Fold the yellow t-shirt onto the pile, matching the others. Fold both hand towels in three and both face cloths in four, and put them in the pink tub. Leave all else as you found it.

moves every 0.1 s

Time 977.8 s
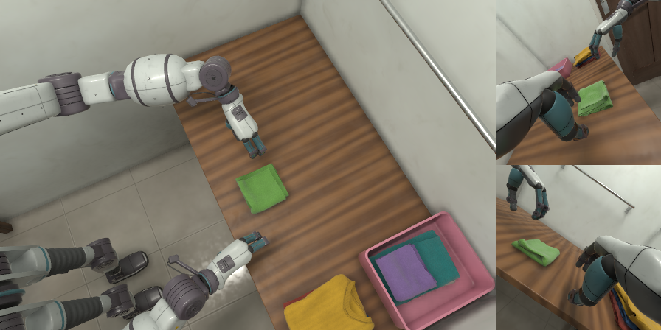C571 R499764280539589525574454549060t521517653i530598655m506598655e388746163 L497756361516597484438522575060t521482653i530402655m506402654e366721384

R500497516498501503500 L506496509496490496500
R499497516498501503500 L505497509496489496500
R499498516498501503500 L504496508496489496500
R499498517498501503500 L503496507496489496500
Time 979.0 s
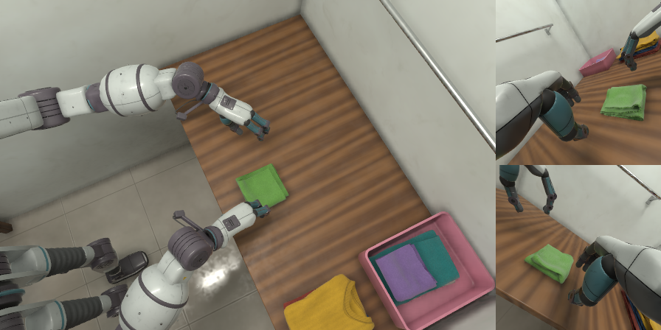C571 R498763302526595515583470547060t521517653i530598655m506598655e398753191 L499752370539591486414541531060t521482653i530402655m506402654e347731378

R502500520498502504500e518499518 L497499503500487497500
R501500520498502504500e526496511 L497499503500486497500
R501500519498501504500e524497512 L497499504500486498500
R501501518498501504500e523497513 L497499504500487498500
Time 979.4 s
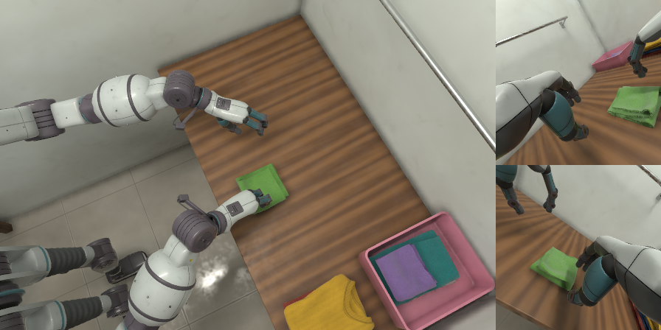C571 R499763310520597512586476546060t521517653i530598655m506598655e406752198 L498751372544590494411544513060t521482653i530402655m506402654e342736371

R501501518498501504500e525495511 L497499505500487498500
R501500517498501504500e522495513 L497498506500488497500
R500501515498501504500e517496514 L497498506500488498500
R500501514498502504500e516496513 L496500507501488498500
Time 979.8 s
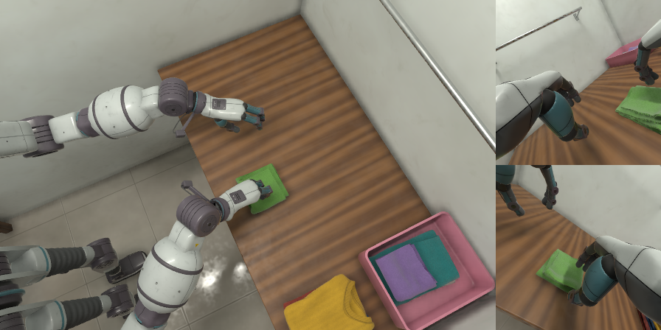C571 R499764316516598509587482545060t521517653i530598655m506598655e415751203 L497751375547588500412547499060t521482653i530402655m506402654e340743360

R500500513498501503500e517495511 L496497507501488498500
R500501511498501503500e516494509 L494499508500489499500
R499504510498501503500e515495507 L491498510500490499500
R499504509499501502500e513495505 L486498512501491500500
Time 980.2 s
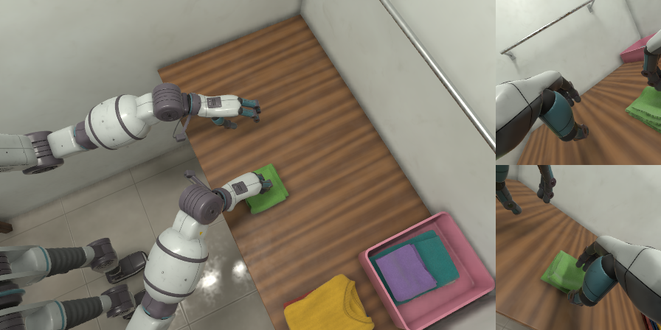C571 R498764321512599506589487544060t521517653i530598655m506598655e422749207 L494750379548587507414549485060t521482653i530402655m506402654e339747349

R498509508499501502500e511496502 L479499514501492500500
R499510507499501502500e510496501 L475497515501493500500
R499513507e505498503 L472498516500493500500
R499513506500501502500e500500504 L473499516500493500500
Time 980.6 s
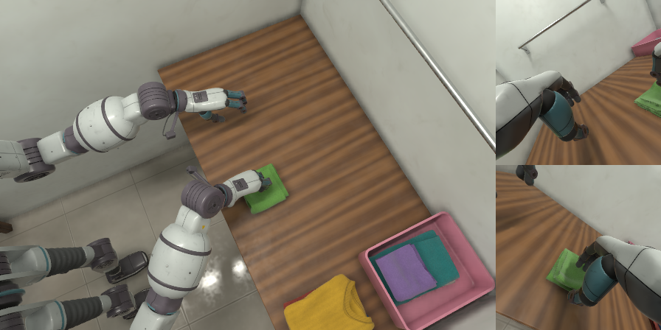C571 R498769325509600504590490543060t521517653i530598655m506598655e425747208 L482749386547587513416549475060t521482653i530402655m506402654e332749344

R498508504e498501503 L483500510500495500500
R499502501500500500500e499500501
L500500500
hold
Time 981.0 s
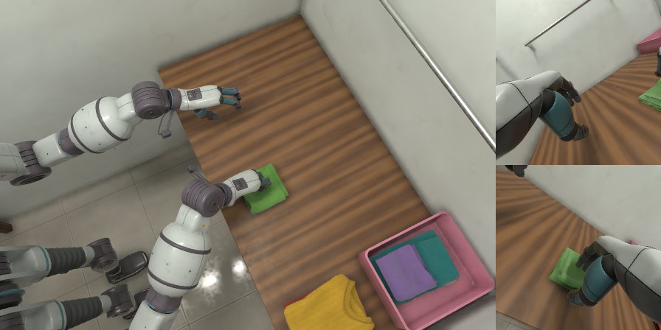C571 R497771325508600504590491542060t521517653i530598655m506598655e425747209 L480749388546587515417549473060t521482653i530402655m506402654e329750341

hold
hold
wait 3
R500504500
R500507500
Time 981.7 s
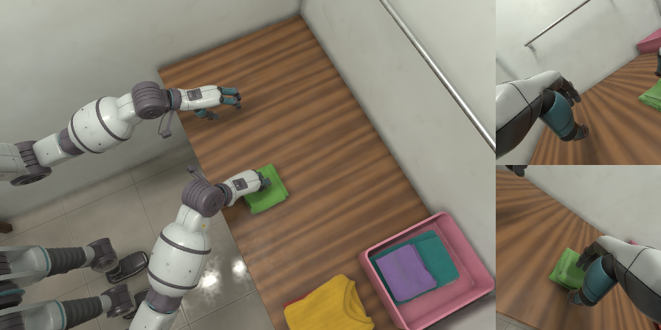C571 R497771325508600504590491542060t521517653i530598655m506598655e425747209 L480749388546587515417549473060t521482653i530402655m506402654e329750341

R499509500
R500508500
R500509500
R499509499
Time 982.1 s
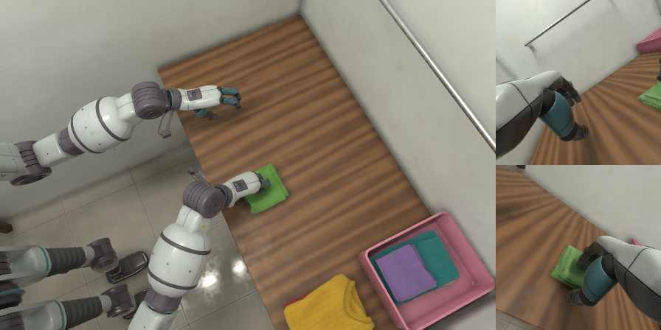C571 R497775325508600504590491542060t521517653i530598655m506598655e424748208 L480749388546587515417549473060t521482653i530402655m506402654e329750342

R496506498
R493502496
R491500496
R490501495
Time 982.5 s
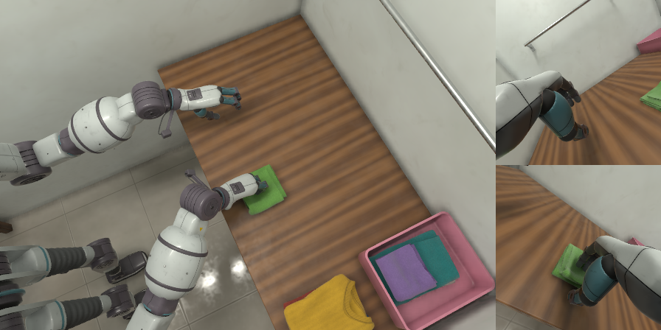C571 R495776324508600504590491542061t521517653i530598655m506599655e422749207 L480749388546587515417549473060t521482653i530402655m506402654e329750342

R490500496500500499500m500500499
R490500496
R490501496
R491501495500500500500
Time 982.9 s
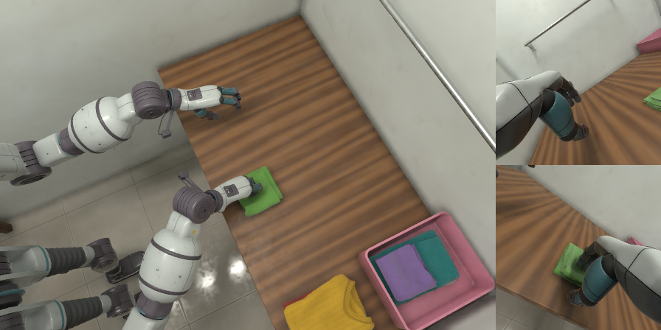C571 R491776322509599504590490542061t521517653i530598655m506599654e418750204 L480749388546587515417549473060t521482653i530402655m506402654e329750342

R491500495
R491500495
R490501496500500500500
R490501496
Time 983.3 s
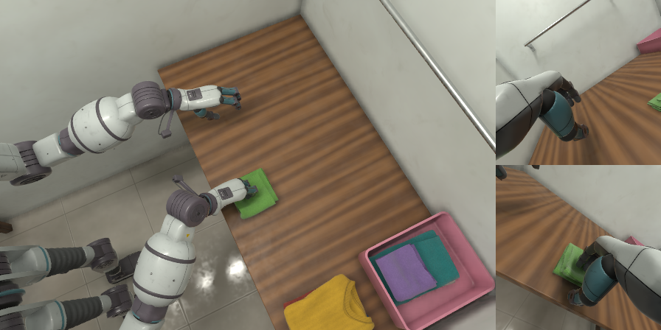C571 R487776320509599504590490542061t521517653i530598655m506599654e415750202 L480749388546587515417549473060t521482653i530402655m506402654e329750342

R491500496501500499500e496501492
R491500495m500499501
R491501495501500498500
R490501496501500497500
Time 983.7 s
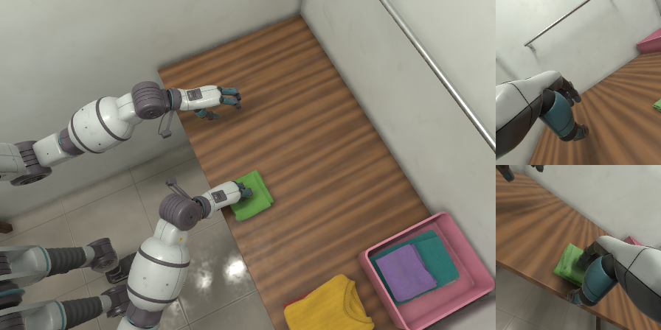C571 R483776318511599506590487542061t521517653i530598655m506599655e413751198 L480749388546587515417549473060t521482653i530402655m506402654e329750342

R490502496501500497500
R491502496502500497500m500500499
hold
R498501499500500499500
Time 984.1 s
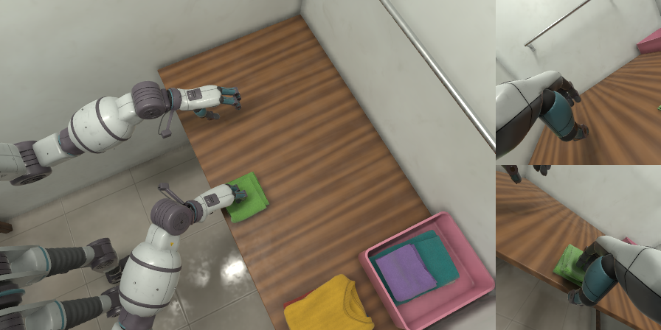C571 R480777317515598508589483542061t521517653i530598655m506598654e409752195 L479749388546587515417549473060t521482653i530402655m506402654e329750342

R500500500
hold
hold
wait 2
R501501499
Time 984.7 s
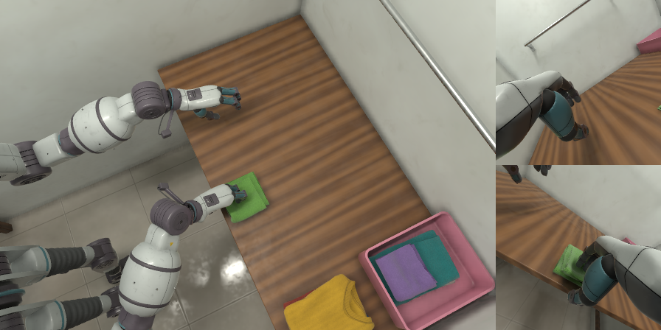C571 R480777317516598507589483542061t521517653i530598655m506598654e409752195 L480749388546587515417549473060t521482653i530402655m506402654e329750342

hold
hold
hold
R498502499502500496500
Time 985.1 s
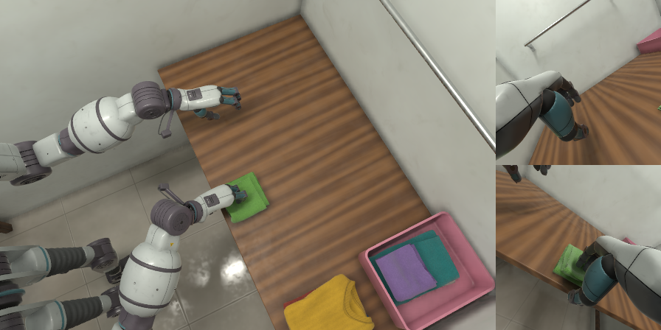C571 R480777317516598508589482542061t521517653i530598655m506598654e409752195 L480749388546587515417549473060t521482653i530402655m506402654e329750342

R496503498503500493500
R493505497504500492500
R494504497505500491500
R493505497504500491500e486500486
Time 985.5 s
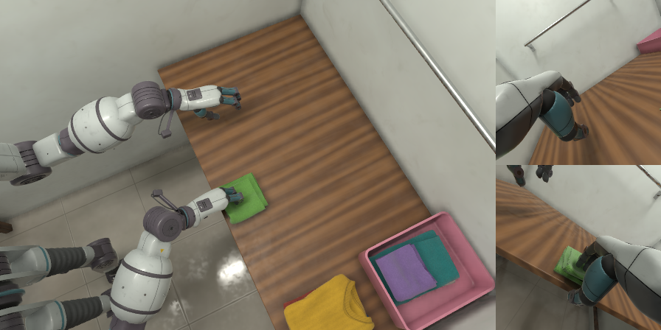C571 R478779316528595513586469540061t521517653i530598655m506599654e403752190 L479749388546587515417549473060t521482653i530402655m506402654e329750342

R493504498504500491500m500500501
R494504498504500491500
R494505497505500491500
R495505497505500490500m500499500
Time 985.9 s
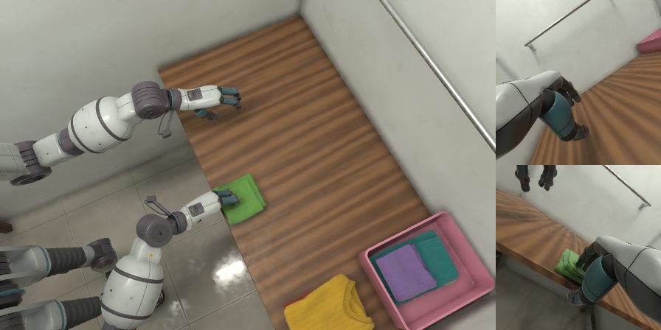C571 R476780315540590519581455538061t521517653i530598655m506599655e397752185 L480749388546587515417549473060t521482653i530402655m506402654e329750342

R496506498505500489500
R496506499506500489500
R496506498506500489500e483500494
R496506498506500488500e485500495
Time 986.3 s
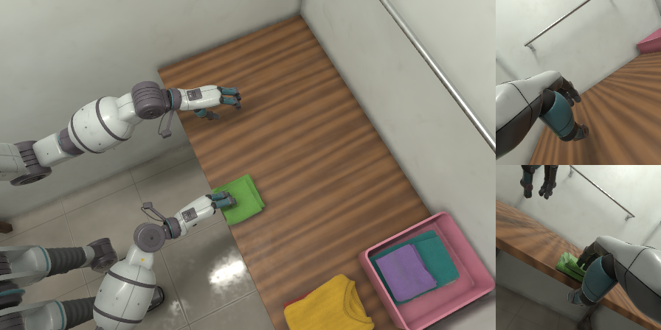C571 R475782315554580526573440534061t521517653i530598655m506599655e389752182 L479749388546587515417549473060t521482653i530402655m506402654e329750342

R496506498505500488500e487500496
R497506499505500490500
R498504500504500492500
R499504500504500493500
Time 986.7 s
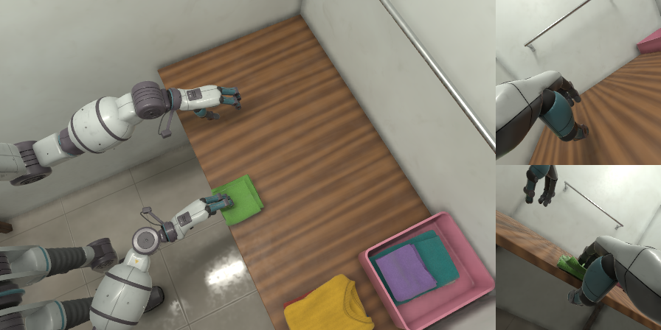C571 R475783314564570530563429530061t521517653i530598655m506599655e385752181 L480749388546587515417549473060t521482653i530402655m506402654e329750342

R499504499503500493500
R498504499503500493500
R498504500503500493500m500499499
hold
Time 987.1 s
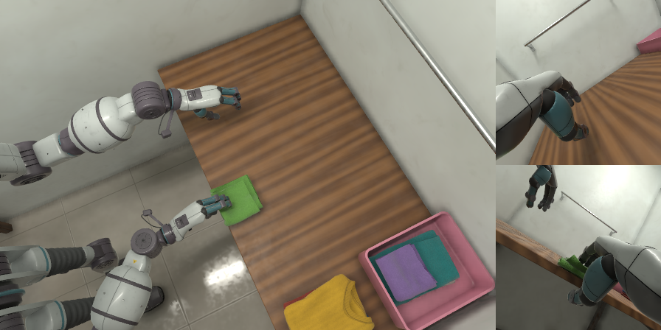C571 R474784314571562533556421527061t521517653i530598655m506598654e386752181 L479749388546587515417549473060t521482653i530402655m506402654e329750342

R500501500501500498500
hold
hold
R499499499t500502500i500498500m500499500
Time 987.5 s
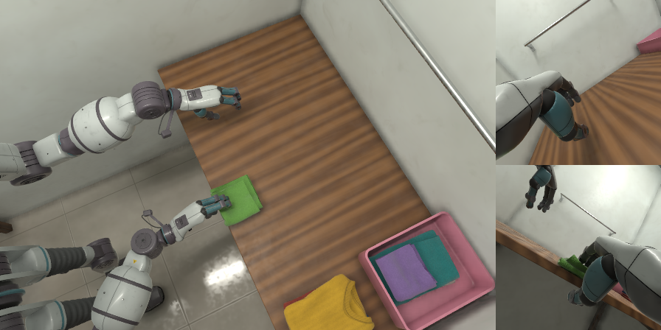C571 R474784314572561534555421526061t521517653i530598655m506598654e386752181 L480749388546587515417549473060t521482653i530402655m506402654e329750342

R498498498t500505500i500495500m500496500
R498498498t500505500i500495500
R498498499t500505500i500495500m500496500
R498497500t500504500i500495500m500496500
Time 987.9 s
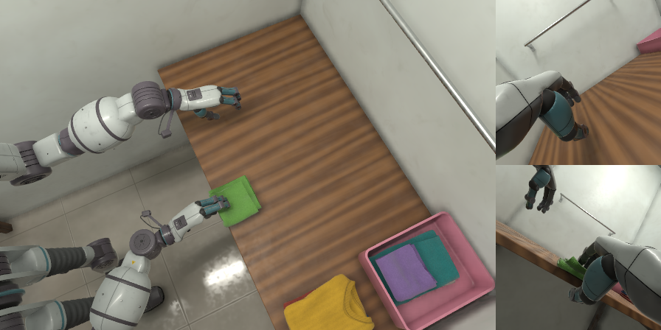C571 R473783314572561534555421526052t522522653i530594655m506594654e385752180 L480749388546587515417549473060t521482653i530402655m506402654e329750342

R498497500t500504500i500494500m500496500
R498497499t500503500i500494500m500496500
R498498499t500504500i500494500m500496500
R498498499t500504500i500494500m500496500
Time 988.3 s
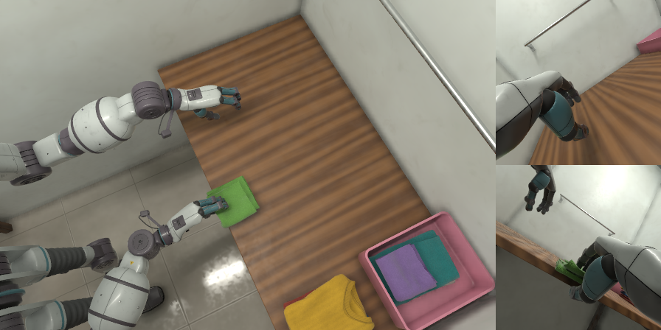C571 R472782313572561534555421526041t522527653i530587655m506589654e385752179 L480749388546587515417549473060t521482653i530402655m506402654e329750342

R499498499t500504500i500494500m500496500
R499498499t499504500i500493499m500496500
R498497499t499504500i500493499m500496500
R498497499t500504500i500494500m500496500
